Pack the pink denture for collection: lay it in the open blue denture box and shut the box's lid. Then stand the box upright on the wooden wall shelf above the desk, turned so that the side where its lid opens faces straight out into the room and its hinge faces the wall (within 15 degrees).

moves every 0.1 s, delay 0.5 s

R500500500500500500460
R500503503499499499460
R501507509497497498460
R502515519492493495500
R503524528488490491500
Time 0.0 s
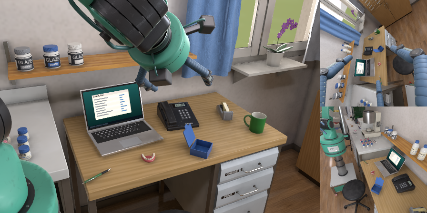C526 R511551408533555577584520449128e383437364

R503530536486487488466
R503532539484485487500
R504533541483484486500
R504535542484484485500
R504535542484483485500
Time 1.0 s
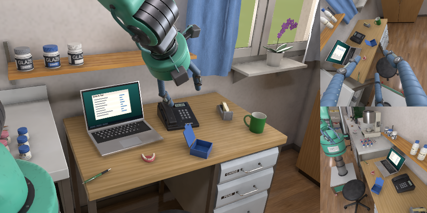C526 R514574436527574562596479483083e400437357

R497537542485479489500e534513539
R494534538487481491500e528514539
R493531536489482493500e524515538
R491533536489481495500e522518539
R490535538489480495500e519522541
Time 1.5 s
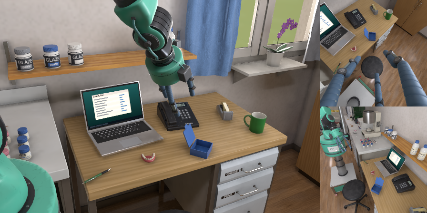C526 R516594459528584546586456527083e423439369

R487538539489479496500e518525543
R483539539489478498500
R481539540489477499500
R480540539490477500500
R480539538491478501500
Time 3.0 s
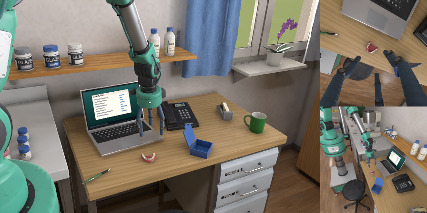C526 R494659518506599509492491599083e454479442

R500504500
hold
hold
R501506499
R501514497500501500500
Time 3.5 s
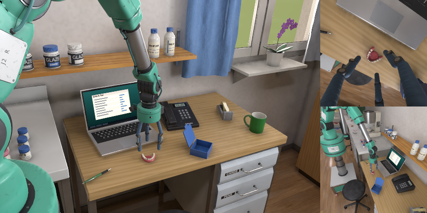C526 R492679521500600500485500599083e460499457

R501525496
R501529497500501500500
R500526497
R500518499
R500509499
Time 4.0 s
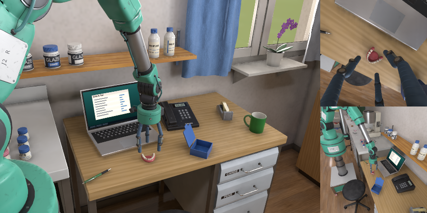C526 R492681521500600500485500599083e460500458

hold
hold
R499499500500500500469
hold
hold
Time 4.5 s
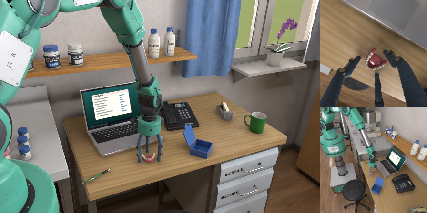C526 R492694520500600500486500599083e463510462

hold
hold
hold
hold
hold
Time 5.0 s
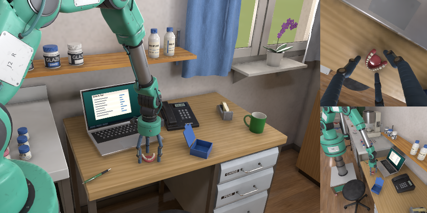C526 R492694520500600500486500599083e463510462

R500493500500500500497
R501486499500499500500
R504473497501496500500
R509467492500494500500
R521471484500492500500
R532483476499490500500
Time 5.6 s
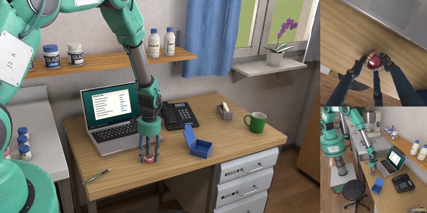C526 R492694520500600500486500599054e463510462

R541493476499487500500
R546497483500485500500
R549500492500483500500
R551500500499481500500
R550499507499479499500
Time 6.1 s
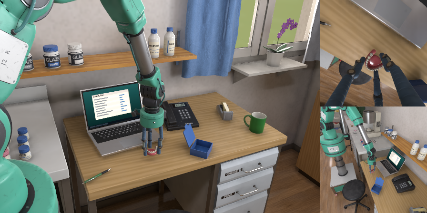C526 R497681516500600501478499598054e463500455

R549500512500478499500
R548499517500479499500
R545500522500479499500
R541500529500480499500
R536500534500482499500
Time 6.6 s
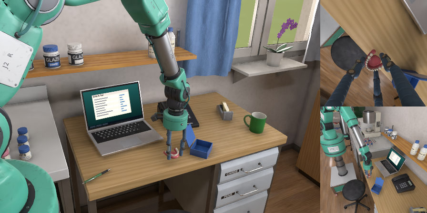C526 R522679509499600500451499587054e477502449

R529499537501485499500
R522499536501487499500
R514499528501491499500
R508500518500495499500
R503500507
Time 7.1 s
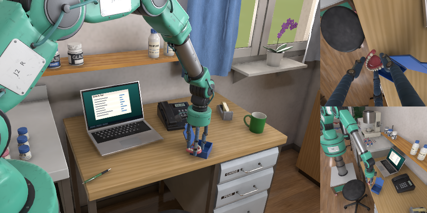C526 R549679521499600499419500558054e490517453

hold
R499500500501500500500
R500499500
hold
R500501500
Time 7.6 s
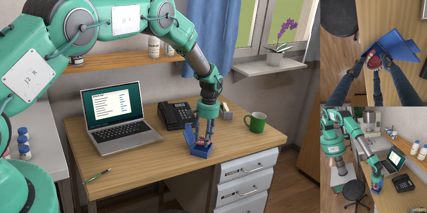C526 R558679535500600499410500543054e493528458

R499505500
R499511500
R500516500
R500517500
R500518500
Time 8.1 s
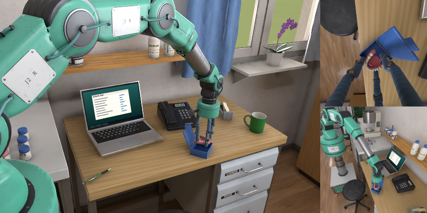C526 R558679535500600500410500543054e493527458

R499519499
R499522499
R499520499
R498514499
R499509498501499501493
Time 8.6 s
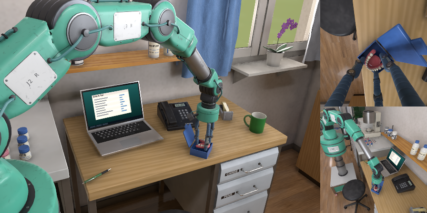C526 R558685536500600500410500543055e493532459

hold
hold
hold
hold
hold
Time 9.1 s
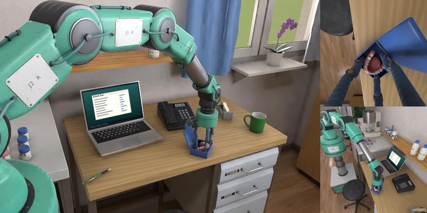C526 R558692536501600499410501543057e494537460

R500500500500500500510
R500499500500500500507
hold
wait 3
R500496501
R500490501
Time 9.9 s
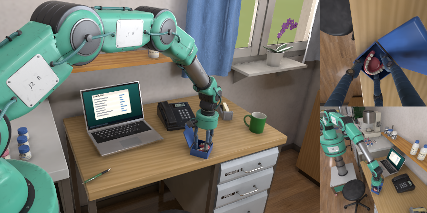C526 R558693535500600500409500542056e494538460

R500481500
R500474500
R498467501502499499500
R495459503504497498500
R489452504506495497490
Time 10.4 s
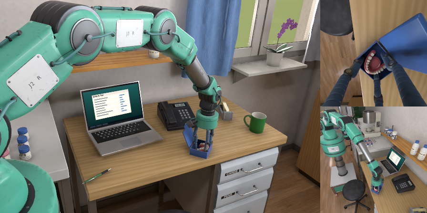C526 R558693535500600500409500542063e494537460

R482452506508493496490
R473458510509493495490
R464467513509493494500
R459480517509493494490
R457491518508494495490
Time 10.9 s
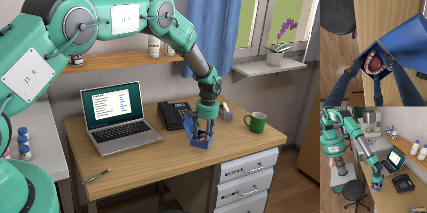C526 R557678536502600504409500541063e491524457

R460502517507494496490
R468513514506494496490
R480524508506495497500
R492532503505496497500
R505526497504496497500
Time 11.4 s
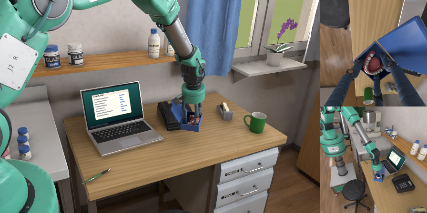C526 R541658542511597521404505529057e477500451

R518507492503495497500
R526492488502495497500
R529488488502495497500
R531493488502495496500
R532497486503494495500
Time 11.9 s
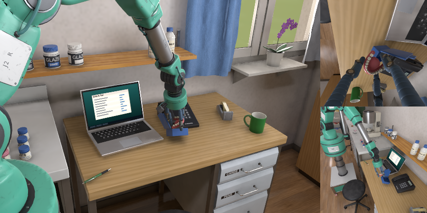C526 R527668548516593533402510520056e471503454

R534503486504493494500
R533510486504493494500
R530517488504494494500
R526523489503495494500
R521525491502496495500
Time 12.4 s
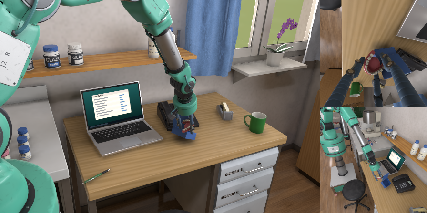C526 R542666542518590539402515510056e477505445

R516526494502497497500
R510524497
R505520498
R501514499
R500510500
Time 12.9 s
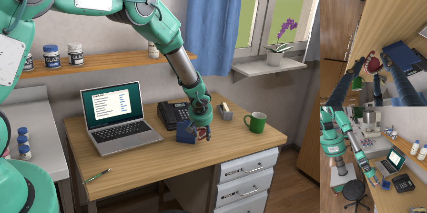C526 R557673536522586546403524501056e480518436

R499507500
R499504500
R500498500
R500492500
R498486499500500500540
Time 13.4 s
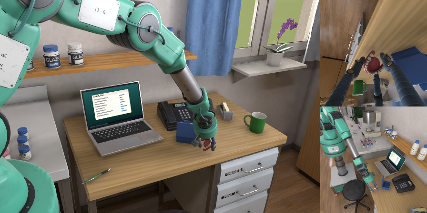C526 R562684534522585548404526499056e482531434

R495479498500500500540
R489479495500500500540
R483482492500500500540
R481489491499500500540
R486493493499500500540
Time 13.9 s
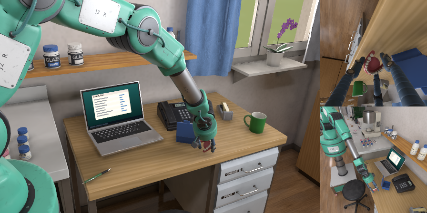C526 R561684534523585548404527499056e481531434

R492497496500500501536
R497498498
hold
R500500500
hold
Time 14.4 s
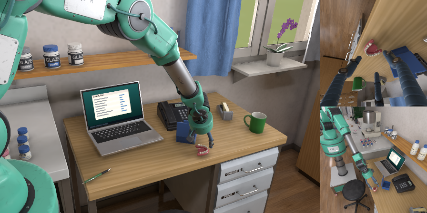C526 R555676531523584548404527499092e476522430

hold
hold
R501502501495499501460
R501504502491498503460
R501506504488497504460
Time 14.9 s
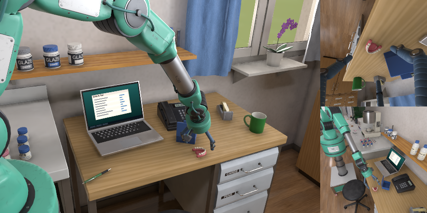C526 R553675530523585548404526499128e475521429

R500507502487497505500e519492530
R501507503485497505500
R503509504483496506472
R503512503481496507500
R503513503482496508500
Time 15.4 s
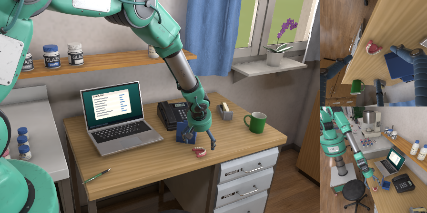C526 R553677531519589541403523495128e480517435

R502515503484496507500
R501521502489497504500
R500524501495499502500
R500521500
R501514500500500500469
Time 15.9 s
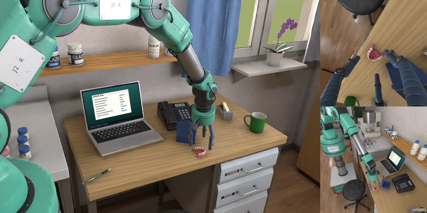C526 R554682533506599514402509483086e488520450

R500508500
hold
hold
hold
hold
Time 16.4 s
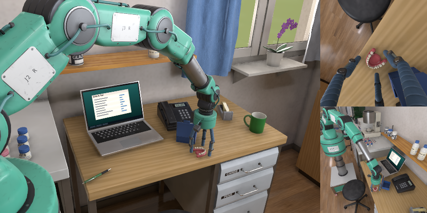C526 R555692533500600500402500479080e492536458

R500493500500502500500
R500484500500504500500
R504471503500509499500
R509464508500515500500
R520471518500522500500
R528485526500527500500
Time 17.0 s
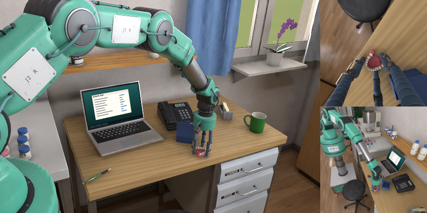C526 R555693533500600500402500480054e492537458

R527497530500529501500
R521499531500529500500
R512499531500529499500
R503500531501529499500
R495500529501530500500
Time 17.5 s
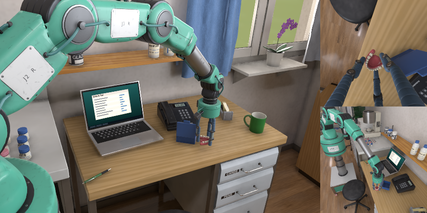C526 R561679539501600500400501507054e492532457

R489499529501530500500
R485501529501529499500
R483500526500529499500
R481499521500529500500
R478500515501530500500
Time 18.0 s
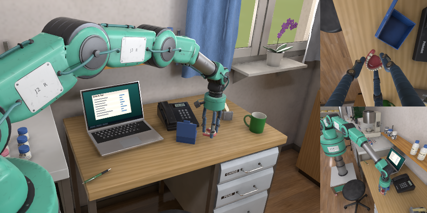C526 R568679555500600500419500559054e495551464

R475500507501530500500
R472498500501529500500
R469500492500528500500
R469499486500527500500
R475498487500521500500
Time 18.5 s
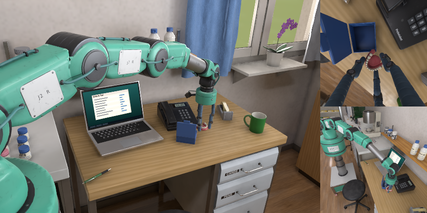C526 R558679569500600500467500595054e489561471

R482499490500514501500
R491500494500507501500
hold
hold
R500499500499500500500
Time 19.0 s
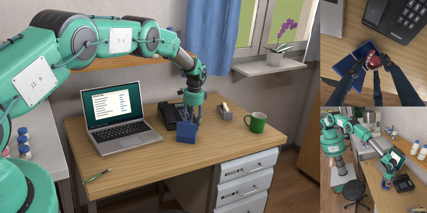C526 R544679566501600500513499599054e483546472

hold
hold
R500506498
R499511497
R498515497
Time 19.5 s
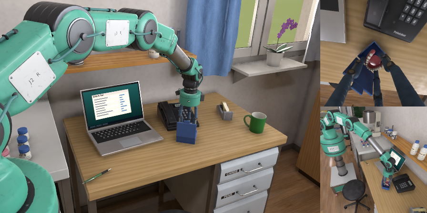C526 R541679564500600500523500597054e481541471

R499513499
R500511500
R500510501
R500512500
R500513500
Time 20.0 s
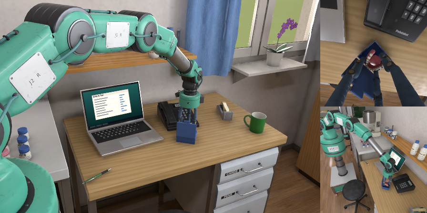C526 R540682563500600500523500597054e481542471

R500513499
R499510499501500500500
R500506499
hold
hold
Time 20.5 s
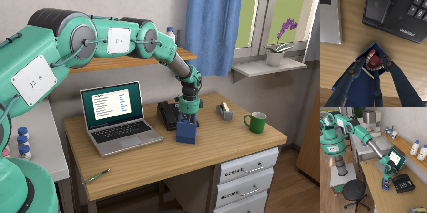C526 R540690563500600500523500597054e482549472

hold
R499500500500500500507
hold
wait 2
R500496500
R500489500
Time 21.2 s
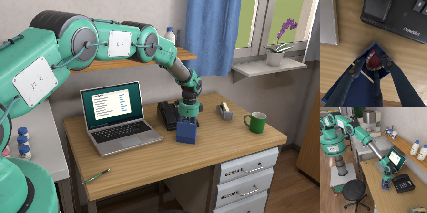C526 R540693563500600500523500597054e482550472

R501482500
R500476499500499500500
R500468499500496501500
R499458500500491502500e499474494
R500455501500487503460e499475492
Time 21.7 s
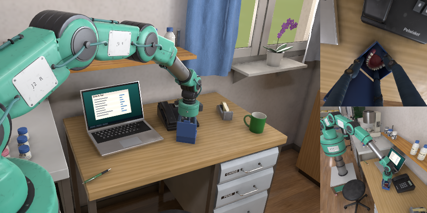C526 R540692563500600500523500597061e482550472

R500456500500484503460
R501460499501483504460
R501466497501482504500
R499475489501482504460
R496483479502483503471
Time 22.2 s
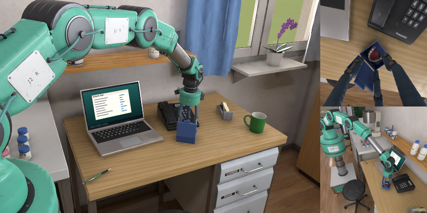C526 R540675563499600501513499599061e481539470

R493491466502484503500
R491496458502484504500
R491506461502484504500
R494519472502485503500
R498527489502485502500
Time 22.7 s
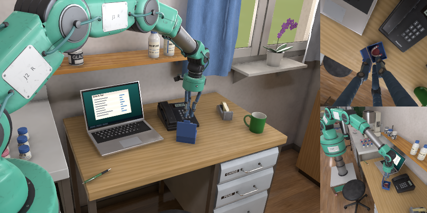C526 R539657558492600502478496597014e482523464

R501522506502485502500
R503512517502484501500
R505505523503483500500
R505501525504482500500
R505499524504482501500
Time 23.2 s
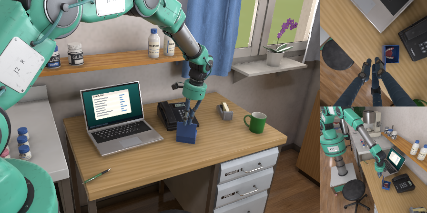C526 R536661542486599504454490588014e483514456

R505503523504483501500
R505507521504483501500
R504509519504482501500
R504512519504482501500
R503517518504483501500
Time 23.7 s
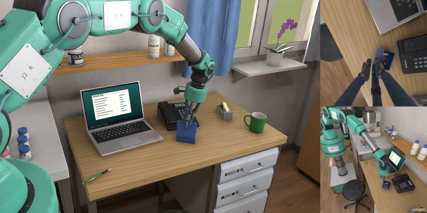C526 R538666554483598504426484566014e486528462

R503520517505483500500
R503523515504486500500
R502524512503492500500
R501523509502497500500
R501518504
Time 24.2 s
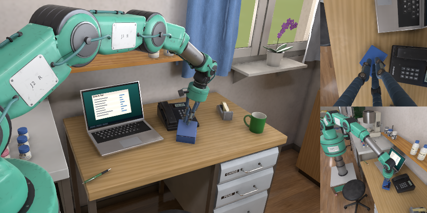C526 R540671564480598504411480540014e488541467

R500514501
R499516499
R499516499
hold
R499512499
